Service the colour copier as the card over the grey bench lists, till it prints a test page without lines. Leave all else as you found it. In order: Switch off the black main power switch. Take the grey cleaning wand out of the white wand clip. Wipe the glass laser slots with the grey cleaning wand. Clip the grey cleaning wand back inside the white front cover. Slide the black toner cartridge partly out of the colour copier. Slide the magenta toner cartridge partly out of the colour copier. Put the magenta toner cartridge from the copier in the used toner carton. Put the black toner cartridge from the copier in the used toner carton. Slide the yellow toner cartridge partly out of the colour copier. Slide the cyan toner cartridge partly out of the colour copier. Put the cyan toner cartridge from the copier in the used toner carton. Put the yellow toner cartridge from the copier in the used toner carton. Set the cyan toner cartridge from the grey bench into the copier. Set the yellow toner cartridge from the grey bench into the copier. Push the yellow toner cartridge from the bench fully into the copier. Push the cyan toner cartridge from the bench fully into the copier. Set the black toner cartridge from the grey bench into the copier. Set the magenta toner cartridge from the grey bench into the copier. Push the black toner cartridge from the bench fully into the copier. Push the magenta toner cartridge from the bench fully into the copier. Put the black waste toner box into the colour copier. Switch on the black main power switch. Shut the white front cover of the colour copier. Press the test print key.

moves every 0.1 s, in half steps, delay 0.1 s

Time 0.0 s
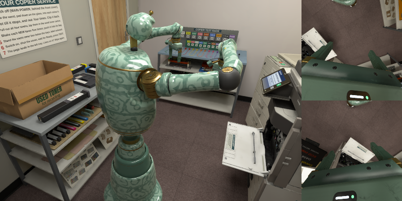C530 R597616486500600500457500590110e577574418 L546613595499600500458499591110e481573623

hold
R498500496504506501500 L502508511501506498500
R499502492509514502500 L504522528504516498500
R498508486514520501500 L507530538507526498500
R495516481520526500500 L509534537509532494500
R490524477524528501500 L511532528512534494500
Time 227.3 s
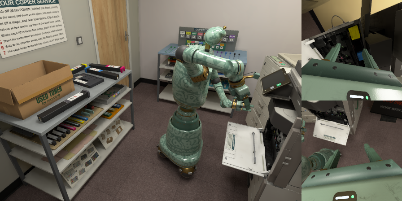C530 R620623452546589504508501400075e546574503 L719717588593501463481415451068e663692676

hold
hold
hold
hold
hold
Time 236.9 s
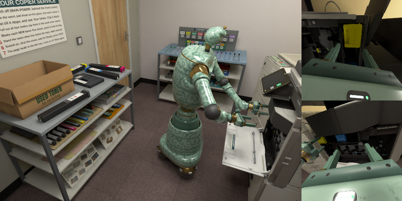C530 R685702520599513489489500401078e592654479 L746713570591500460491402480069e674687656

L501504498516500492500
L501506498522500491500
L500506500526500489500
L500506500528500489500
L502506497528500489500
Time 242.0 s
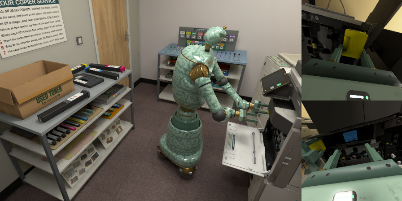C530 R711714547592501460460501408078e619683514 L748713572591501459501400500053e674687658

R597504458 L487500508500500500490
R595502457 L468500516
R583498463e553468523 L435500529
R567496468e546470525 L411498538e465522559
R551494476 L399500544e459520564
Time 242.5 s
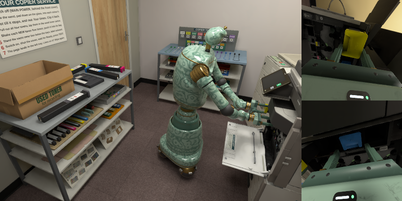C530 R735716537592500460460501408078e633678523 L741712576591501460501400500053e671689663

R537494481 L395500546
R524496488 L395500546
R516496492500500500460 L395500546
R506496495500500500460 L393500545
R500496500500500500460 L393500545e450506550
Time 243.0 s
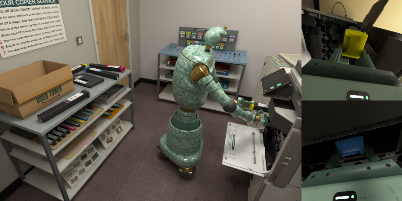C530 R744716533592500460460501408070e640674529 L716712587591500460501400501053e659694678

R500496500500500500490 L393498545e450504550
R500496500500500500490 L399498541e451502545
R500496500500500500490 L413500535
L436498524
L461498515
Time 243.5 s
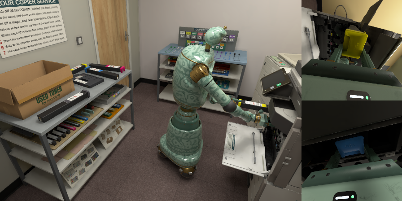C530 R744716533592500460460501408070e640674529 L695712597592501460501400501053e647695689

hold
hold
hold
R485496506 L488500503500502500540
R466496515 L488500503500502500540
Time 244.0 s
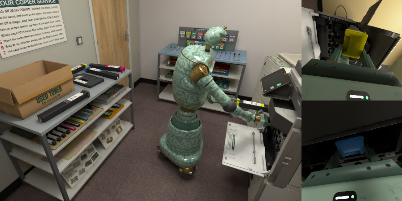C530 R744716533592501460460501408070e640674529 L692712598592501460501400501053e645695690

R435498529500500500500 L489498502500500500533
R413500539 L494496501503500500500
R401500545 L495498504511500498500
R397500547 L491498508519502495500
R394500547e444528478 L488496513528502493500
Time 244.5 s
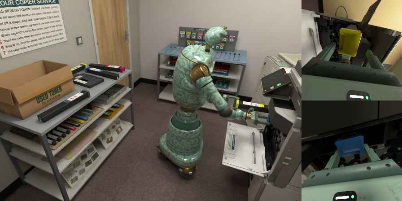C530 R726716540592501460460501408070e630679521 L691712599591502459500400495095e644695691

R394500547 L486496515533502493500
R394498547 L487498518534502491500
R394498547 L487496518534502491500
R394498547 L485496516534502491500
R394498547e444528505 L486496515534502491500
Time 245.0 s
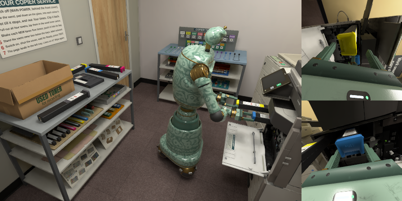C530 R701715551592501460460501408070e616686517 L688712603591508459492407464095e645693696

R394498547e445524506 L490496510535504494500
R398498545e443524512 L496496505535506494500
R414498537e452520514 L499496502533506493500
R437498527500500500524 L498498499533508493500e523494500
R462498517 L501498498535508494500
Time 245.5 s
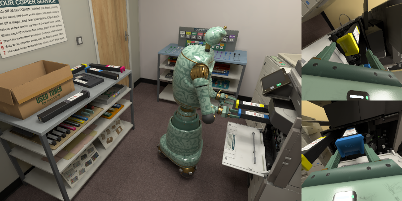C530 R678715561591501460460501409070e602693519 L686711604589516458484425436095e648691698

R482498507 L500498500535508494500
R497500500 L501498498534508495500
R501500498502500501500 L503498500535508494500
R504496498504500508500 L503498500535508494500
R511492496507500518500 L501498498534508495500
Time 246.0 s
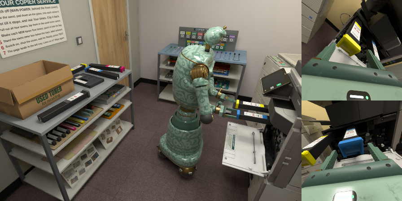C530 R675715563591502460460501409094e600694520 L687711604587525458474451417095e652689698

R515490494511500526500 L501498498534508495500
R517488491513500530500 L503498500535508494500
R519488492514500531500 L507498498535508494500e520496490
R518486493514500531500 L515498494534508498500
R518488493513500532500 L538498483534510505500
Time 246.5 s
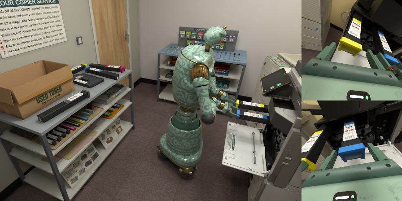C530 R680712561587530462459501409094e601691516 L688711604586534461465482408095e656689696

R519490492513500532500 L557496475532510511500
R520494490514500531500 L559498475527508521500
R520496490514500528500e521494499 L549498479522504524500
R514496495508500519500 L526498489512502517500
L507498498
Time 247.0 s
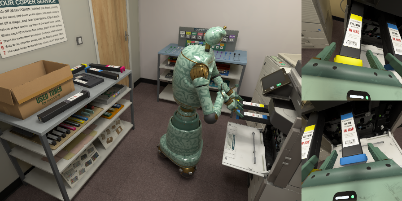C530 R685710558575557467460501408094e605690516 L701711598576555466460500408095e667687689

hold
R497500500
hold
hold
L497500500
hold
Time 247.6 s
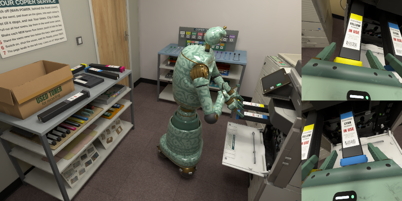C530 R685710558574558468460501408094e606690516 L702711598575556466460500409095e667687688

L498500499
hold
hold
R511500496506500512500 L511500496506500515500
R526502489512500527500 L526502489512500527500
R539504482513500532500 L538504483515500534500e535488461
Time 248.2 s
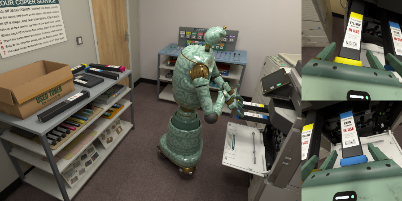C530 R686710558572561468460501409094e607690516 L702711597573560468460500409095e668687687

R549506479514500531500 L546504479515500534500
R559508475512500527500 L558506474511500528500
R569510469510500520500 L570512468510500523500
R571512469508500516500 L575514467508500519500
R569512469506500515500 L571512469506500515500
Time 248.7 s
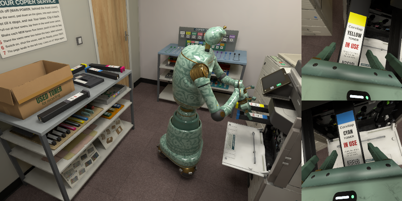C530 R701713551553581477459501409094e619685517 L717713591553581477460500409095e678682674

R554508476504500511500 L557508475504500511500
R536506485504500505500 L539504485502500507500
R519502492502500501500 L519502492
hold
hold
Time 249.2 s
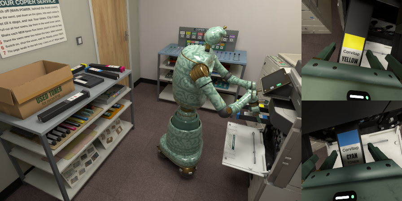C530 R714715546546587480459501409094e629679518 L730716585545587480460500409095e685677664

R498500499500500500460 L499500502500500500460
R498500499500500500460 L499500502500500500460
R500500500500500500460 L500498500500500500460
R499498502500500500490 L500498500500500500490
R499498502500500500490 L500498500500500500490
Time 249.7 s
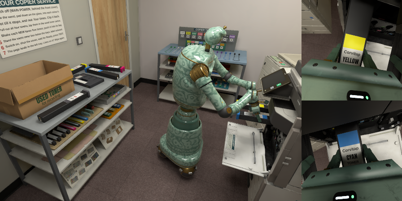C530 R714715546546587480459501409062e629679518 L730716585545587480460500409062e685677665

R499498502500500500490 L500498500500500500490
L500496500
L500492500500502503500
L497490500502502507500
L481490508
L462496517
L439498524
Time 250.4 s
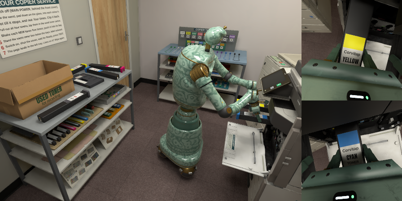C530 R714715546546587480459501409062e628679518 L730715585543588481459500409062e685677665

L427496530
L423496532
L420498532
L420498532e468524529
L420496532
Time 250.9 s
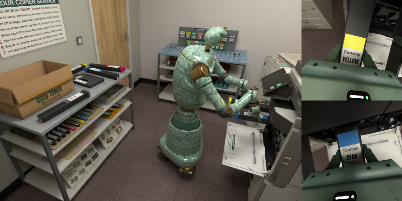C530 R714715546546587480459501409062e628679518 L714715592543588481459500409062e680681673

L415494536
L411490538
L431488528500500500500
L453490519
L474492511
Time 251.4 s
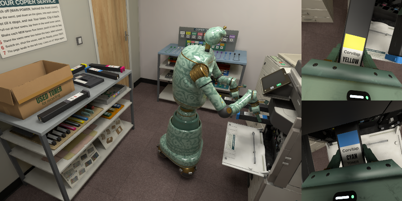C530 R714715546546587480459501409062e629679518 L694714601542589481459500409062e671687681

hold
hold
hold
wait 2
L498494499500500497500
hold
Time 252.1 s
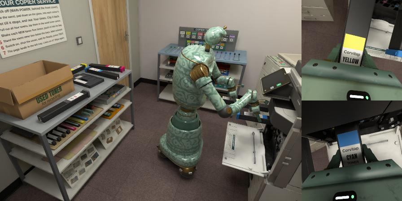C530 R714715546546587480459501409062e629679518 L691713602542589481459500409062e670687682

hold
hold
R500494500500500503500 L492510527500496500500
R496490502502498507500 L486526555502492501500
R481490508 L482538577500490503500
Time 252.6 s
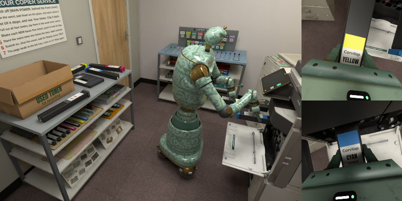C530 R714715546545587481459501409062e629679518 L690715606542589482461500408062e669687684

R462496517 L481544588502490504500
R439498527 L479544594504490505500
R426496534 L480542595502490504500
R425496536 L482538597500492503500
R425496536 L485536599502494501500
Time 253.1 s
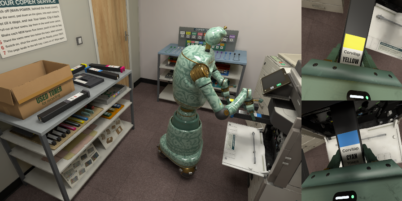C530 R702714550544588481460500408062e624682518 L685728630539591487470500405062e663678707

R423496535502500501500 L489532600
R419496537 L493528602
R415494539 L498516602500504497500
R413492539 L505504602499508494500
R427490533 L513490602499512492500
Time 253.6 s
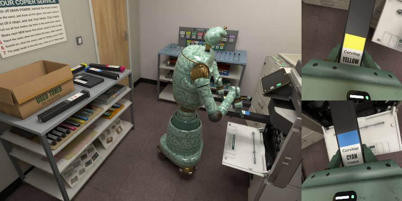C530 R682714559543588482459501409062e613689519 L684736658539591487469500405062e659656728

R453490522 L523476598497516490500
R476490512 L531458589497518490500
L534442578496520489500
L536430568496522489500
L537420561496522489500
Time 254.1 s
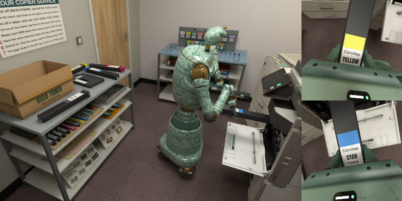C530 R674713563542589482460501409062e607693524 L692727682544587476453500412062e660622735

L537416553496518492500
L535412549495518494500
L533410545496516495500
R497496500498500496500 L532408544498514493500
L530406540496512495500
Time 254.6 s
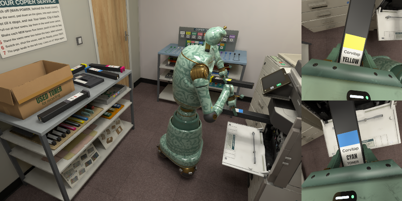C530 R674713563542589482459501409062e607693524 L702704696542584465437500422062e648596734

L528406539496510495500e420496507
L529404537498508496500e443492499
L530402533498508496500e461490495
L528402536497508498500e471488495
Re498504506 L525402537498506499500e482488494
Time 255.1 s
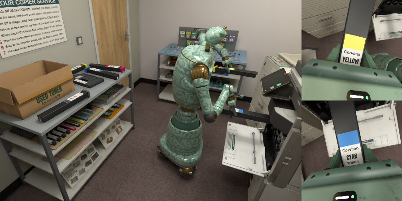C530 R674713563543588482460501409062e607693523 L710679707540583460430500429062e628593736

L525402537500502500500
L524402538502502501500
L523402540502502501500
L520404540502500501500
L520404540502498501500
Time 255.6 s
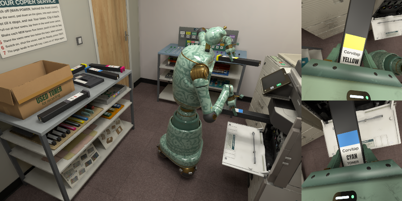C530 R674713563543588482459501409062e606693524 L716653718536585461427499431062e626587733

L519402542503496502500
L517402543505496504500
L515408539505496504500
L511426531503496502500
L509448522
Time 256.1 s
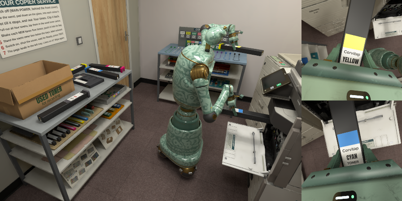C530 R674713563543588482460501409062e606693524 L721628730533588466429499429062e632580728

L504472511501498498500
hold
hold
hold
hold
L497494500498500499500 B497498505
